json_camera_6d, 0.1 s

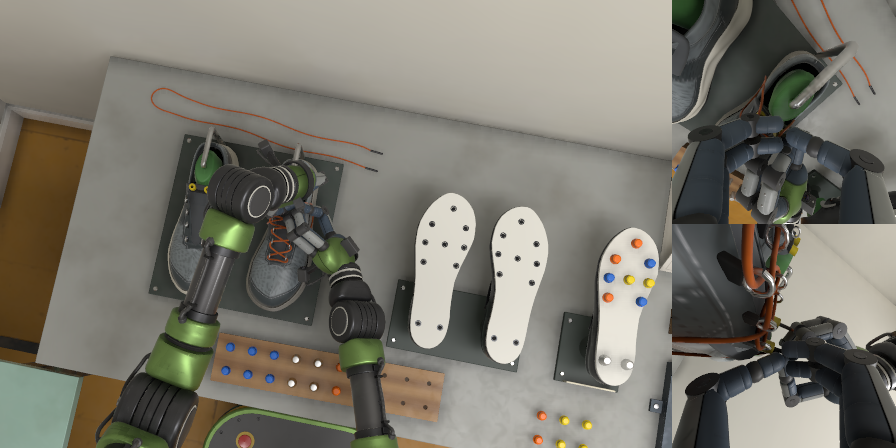R -71 -37 1330, -59 -80 -8, -36 35 -87, 0, tips 0 -8 127, 12 7 129, -12 8 130. L -74 -47 1333, 1 13 99, 89 -45 5, 2, tips 0 11 129, 12 -9 130, -12 -7 129. Base. Camera 1452, -1 -13 -99
{"right": {"position": [-0.071, -0.037, 1.330], "rotation": [-0.722, 0.485, 0.494, -0.359, 0.347, -0.866], "gripper": 0.000, "thumb": [0.000, -0.008, 0.127], "index": [0.012, 0.007, 0.129], "middle": [-0.012, 0.008, 0.130]}, "left": {"position": [-0.074, -0.047, 1.333], "rotation": [-0.452, -0.884, 0.122, 0.892, -0.450, 0.046], "gripper": 0.002, "thumb": [0.000, 0.011, 0.129], "index": [0.012, -0.009, 0.130], "middle": [-0.012, -0.007, 0.129]}, "base": [0.000, 0.000, 0.000]}

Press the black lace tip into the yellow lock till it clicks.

{"right": {"position": [-0.071, -0.037, 1.330], "rotation": [-0.723, 0.486, 0.491, -0.357, 0.346, -0.868], "gripper": 0.010, "thumb": [0.000, -0.014, 0.131], "index": [0.012, 0.014, 0.131], "middle": [-0.012, 0.011, 0.131]}, "left": {"position": [-0.075, -0.044, 1.340], "rotation": [-0.451, -0.884, 0.119, 0.892, -0.449, 0.050], "gripper": 0.009, "thumb": [0.000, 0.011, 0.130], "index": [0.012, -0.010, 0.130], "middle": [-0.012, -0.021, 0.138]}, "base": [0.000, 0.000, 0.000]}
